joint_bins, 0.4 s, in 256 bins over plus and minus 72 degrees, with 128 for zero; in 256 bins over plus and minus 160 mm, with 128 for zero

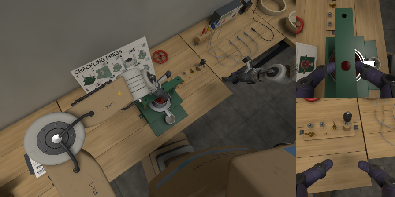R joints 123 71 -122 132 -64 -18 -128, 400 -369 201, 50 5 -87, 10 -100 0, 44, tips 0 -31 146, 0 30 147. L joints 119 14 -115 98 -39 19 -163, 426 12 251, 11 -45 -89, -97 -24 0, 27, tips 0 22 145, 0 -21 146. Torso joints 512. Base. Camera 208 169 855, 31 -13 -94, -34 -94 1

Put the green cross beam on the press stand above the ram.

128 128 128 128 128 128 128 89 128 128 128 128 128 128 124 128 126 128 130 123 126 24 128 128 128 128 128 128 128 128 128 128
